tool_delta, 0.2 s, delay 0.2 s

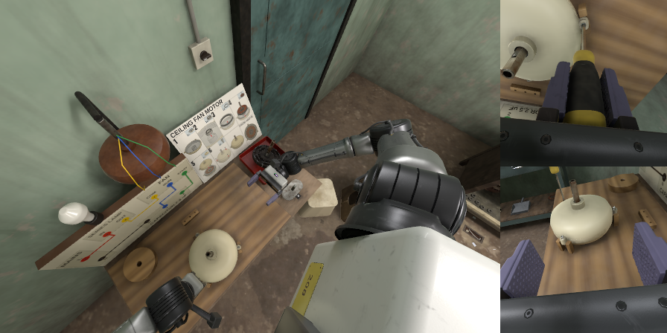R 35 672 216, -73 9 -68, -68 0 73, 92. L -173 658 -92, 0 100 0, -64 0 -77, 29. Base. Camera 1674, 0 90 44, 100 0 0

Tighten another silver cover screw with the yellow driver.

R500500500 L500501475500500494471
